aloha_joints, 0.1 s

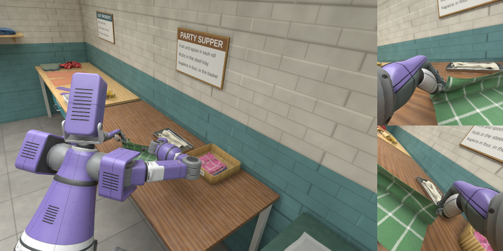R joints 106 55 -89 118 13 -61 79, 607 -162 84, 45 -1 -89, 89 9 45, 0, tips 13 41 124, 22 51 126, 4 49 125, -13 47 121. L joints 81 52 -62 100 28 -21 72, 642 126 67, 37 -57 -73, -89 1 -46, 0, tips 14 -38 125, 22 -47 125, 3 -48 126, -12 -47 121. Torso joints 342. Base. Camera -585 -604 937, 86 20 -46, 26 -96 7
[1.418, 0.910, -1.083, 1.742, 0.481, -0.359, 1.262, 0.00, 0.014, -0.038, 0.125, 0.022, -0.047, 0.125, 0.003, -0.048, 0.126, -0.012, -0.047, 0.121, 1.858, 0.955, -1.556, 2.063, 0.221, -1.068, 1.385, 0.00, 0.013, 0.041, 0.124, 0.022, 0.051, 0.126, 0.004, 0.049, 0.125, -0.013, 0.047, 0.121, 0.342, 0.000, 0.000, 0.000]

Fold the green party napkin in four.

[1.300, 0.898, -0.991, 1.789, 0.337, -0.391, 1.297, 0.00, 0.016, -0.050, 0.121, 0.020, -0.041, 0.122, 0.004, -0.044, 0.123, -0.012, -0.047, 0.121, 1.771, 0.974, -1.562, 2.102, 0.072, -1.077, 1.460, 0.00, 0.018, 0.063, 0.115, 0.019, 0.035, 0.119, 0.005, 0.043, 0.122, -0.013, 0.047, 0.121, 0.342, 0.000, 0.000, 0.000]
